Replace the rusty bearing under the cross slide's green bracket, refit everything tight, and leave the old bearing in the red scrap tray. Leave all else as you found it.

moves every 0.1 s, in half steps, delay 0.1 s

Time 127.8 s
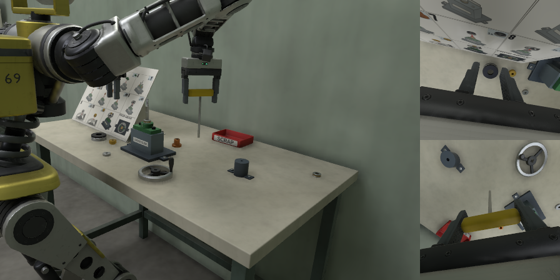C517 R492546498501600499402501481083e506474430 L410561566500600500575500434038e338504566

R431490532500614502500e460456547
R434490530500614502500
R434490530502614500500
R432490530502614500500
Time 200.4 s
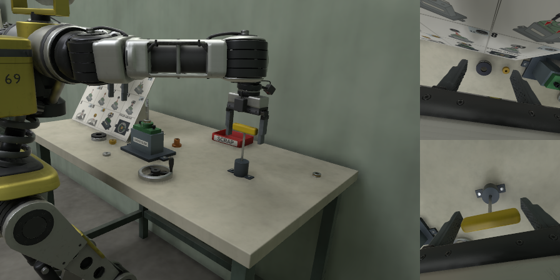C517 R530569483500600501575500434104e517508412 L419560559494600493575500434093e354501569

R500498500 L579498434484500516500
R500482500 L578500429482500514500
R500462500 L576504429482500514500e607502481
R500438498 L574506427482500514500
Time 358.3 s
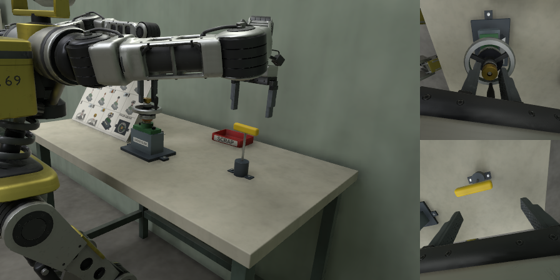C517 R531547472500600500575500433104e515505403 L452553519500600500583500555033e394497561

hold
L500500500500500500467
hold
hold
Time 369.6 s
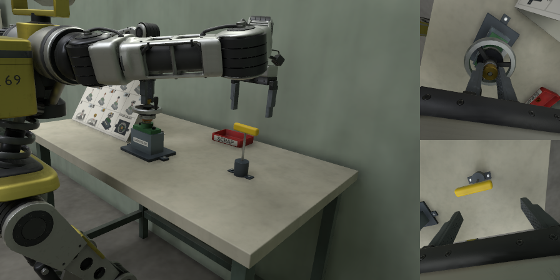C517 R531547472500600500575500434104e515505403 L452554519500600500541500591034e396512562

hold
hold
L498502500500482500500
L500502500500440500500
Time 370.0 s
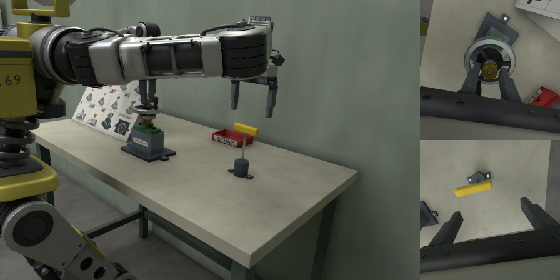C517 R531547472500600500575500433104e515505403 L452554519500600500536500593033e396512562

L500500500500406500500e498488500
L500500500500394500500
L500498500500392500500
L500498500500392500500
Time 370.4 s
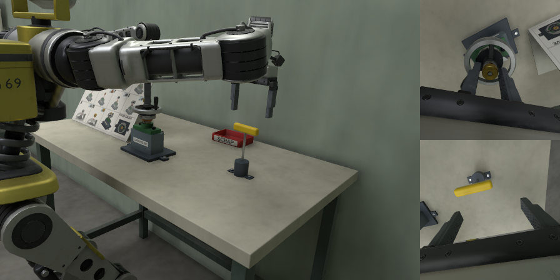C517 R531547472500600500575500433104e515506403 L452554519500600500463500593033e395510562

L500500500500392500500
L500500500500392500500
L500500500500392500500
L500500500500392500500e500490500
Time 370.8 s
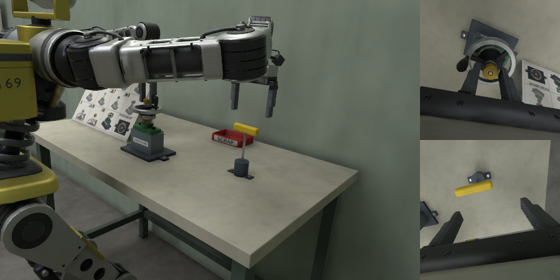C517 R531547472500600500575500433104e515506403 L452554519500600500407500536033e395510562

L500502500500394500500
L498502500500394500500
L500502500500392500500e498488500
L500498500500392500500
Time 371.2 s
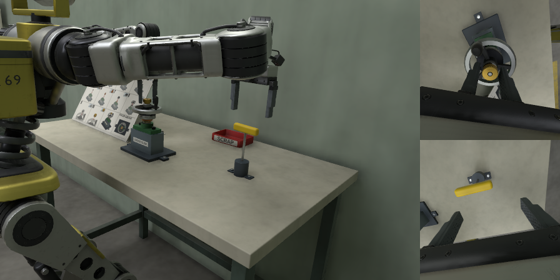C517 R531547472500600500575500434104e515505403 L452554519500600500410500457033e395507562

L500498500500392500500
L500500500498392500500
L500500500498392500500
L500500500500392500500e498488500
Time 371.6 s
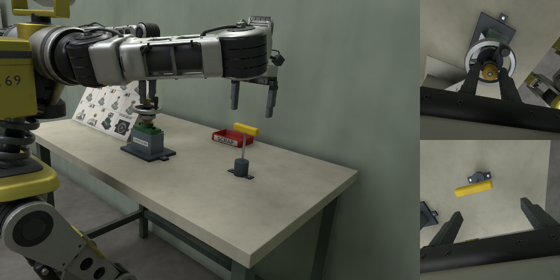C517 R531547472500600500575500433104e515505403 L452554519500600500469500405033e395506562

L500500500500392500500
L500500500500392500500
L500500500500392500500
L500500500500392500500e498482498
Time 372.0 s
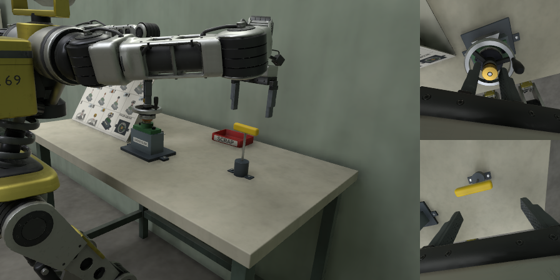C517 R531547472500600500575500434104e515505403 L452554519500600500548500412033e394504562

L500500500500392500500
L500498500498392500500
L500500500498392498500
L500500500500392500500
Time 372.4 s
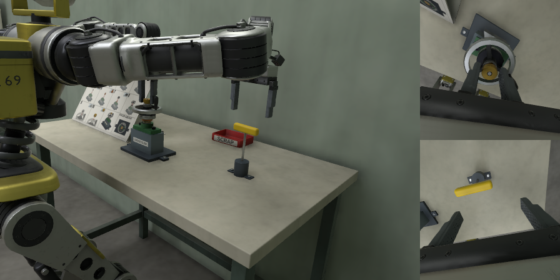C517 R531547472500600500575500433104e515505403 L452554519500600500597500475033e394501561

L500500500500392500500
L500500500500392500500e496480498
L500500500500410500500
L500500500500452500500
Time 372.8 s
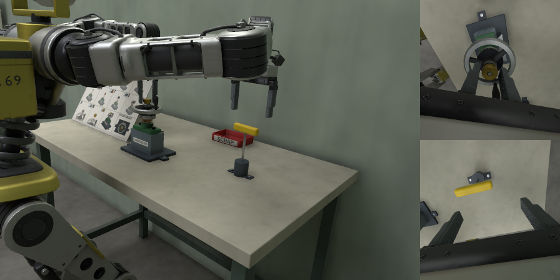C517 R531547472500600500575500433104e515505403 L452554519500600500587500549033e394498561

L500500500500486500500
hold
L500500500
L500500500500500500467
hold
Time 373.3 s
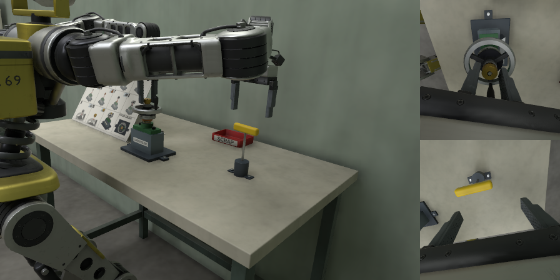C517 R531547472500600500575500433104e515505403 L452554519500600500584500555033e394497561

hold
hold
L500500500500518500500
L500500500500560500500
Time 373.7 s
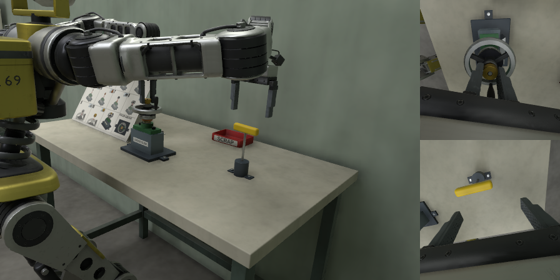C517 R531547472500600500575500434104e515505403 L452554519500600500584500554024e394498561

L500500500500594500500
L500500500500606500500
L502500500500606500500e504512501
L502500500500608500500
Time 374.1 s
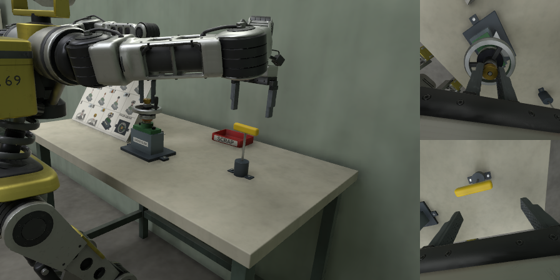C517 R531547472500600500575500434104e515505403 L452554519500600500599500488024e394501561

L502500500500608500500
L502500500500608500500e502508500
L502500500502608500500
L502500500502608500500
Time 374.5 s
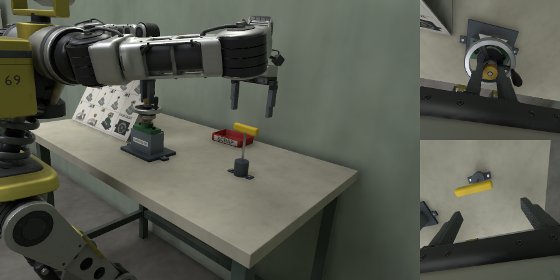C517 R531547472500600500575500434104e515505403 L452554519500600500559500419024e394503562

L502500500500608500500
L502500500500608500500
L502500500502608500500e502506500
L502500500502608500500
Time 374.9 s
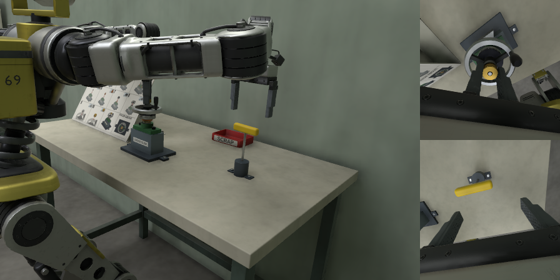C517 R531546472500600500575500433104e515505403 L452554519500600500482500402024e395506562

L502500500500608500500
L502500500500608500500e500502500
L502500500502608500500
L502500500500608500500
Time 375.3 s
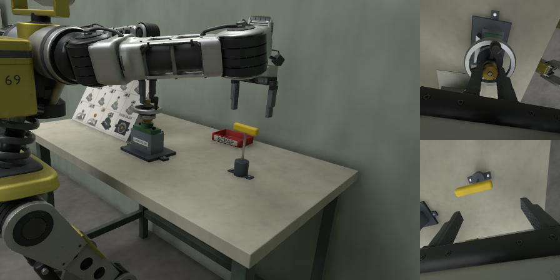C517 R531547472500600500575500433104e515505403 L452554519500600500416500446024e395507562

L502500500500608500500
L502500500500608498500
L502500500500608500500e500502500
L502500500500608500500
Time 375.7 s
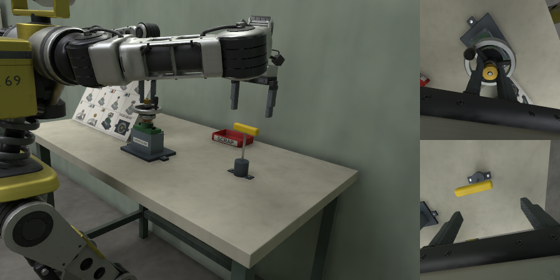C517 R531546472500600500575500433104e515505403 L452554519500600500403500524024e395509562

L502500500500608498500
L502500500500608498500
L502500500500608500500
L502500500500608500500e500498500
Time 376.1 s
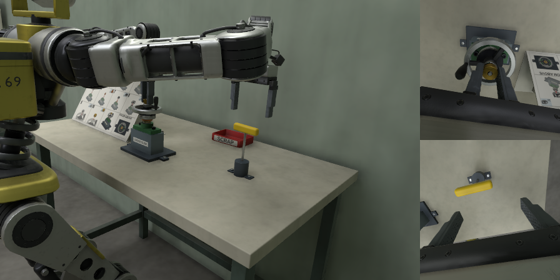C517 R531546472500600500575500433104e515505403 L452554519500600500451500587024e396511562

L502500500500608498500
L502500500500608498500
L502500500500592500500
L502500500500550500500
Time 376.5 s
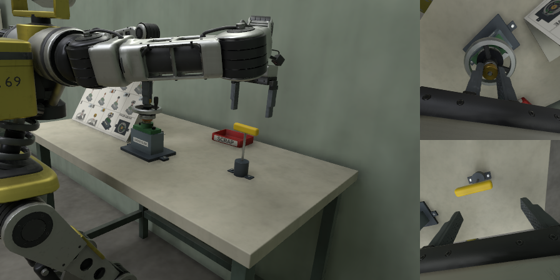C517 R531546472500600500575500434104e515505403 L452554519500600500529500596024e396512562

hold
hold
L500500500500500500500
hold
hold
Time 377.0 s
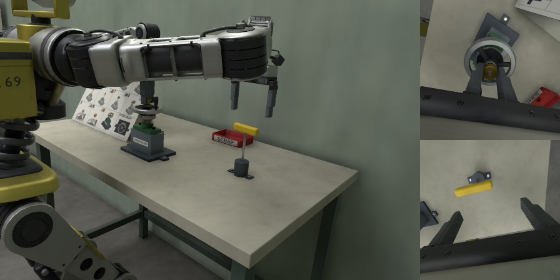C517 R531547472500600500575500433104e515505403 L452554519500600500541500591024e396512562

hold
L500500500500500500510
L500500500500500500509
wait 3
L500500500500472500500
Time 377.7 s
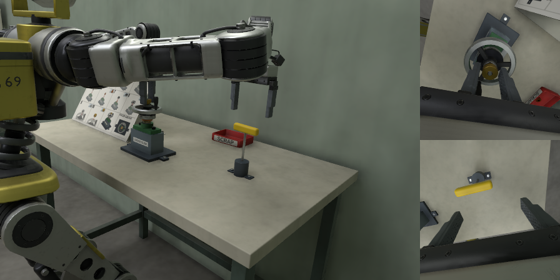C517 R531547472500600500575500433104e515505403 L452554519500600500541500591033e396512562

L500500500500428500500
L500500500500402500500
L500500500500396500500
L500500500500394500500e498488500
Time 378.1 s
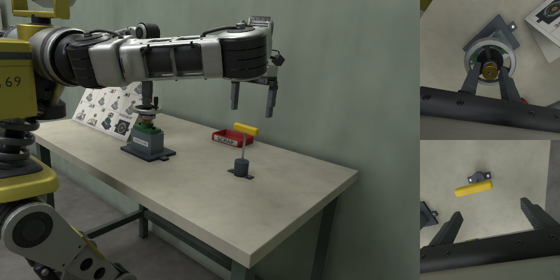C517 R531547472500600500575500433104e515505403 L452554519500600500488500599033e396512562

L500500500500394500500
L500500500500394500500
L500500500500394500500
L500500500500394500500
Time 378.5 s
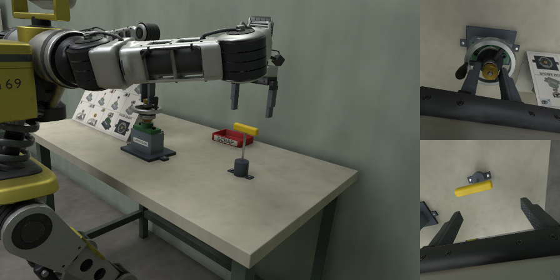C517 R531546472500600500575500433104e515506403 L452554519500600500420500560033e395510562

L500500500500394500500
L500500500500394500500
L500500500500394500500e500490500
L500500500500394500500
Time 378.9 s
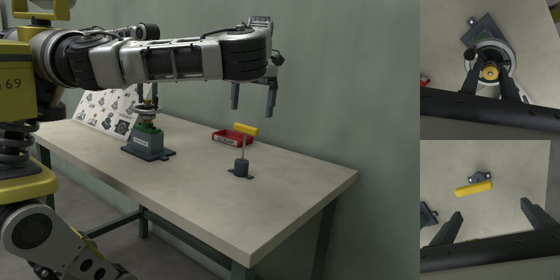C517 R531547472500600500575500434104e515506403 L452554519500600500401500485033e395508562

L500500500500396500500
L500502500500396500500e498490500
L500500500500394500500
L500498500500394500500
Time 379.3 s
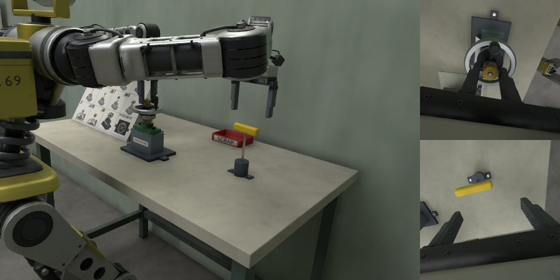C517 R531547472500600500575500433104e515505403 L452554519500600500442500419033e395506562

L500500500498394500500e496486499
L500500500498422500500
L500498500500464500500
hold
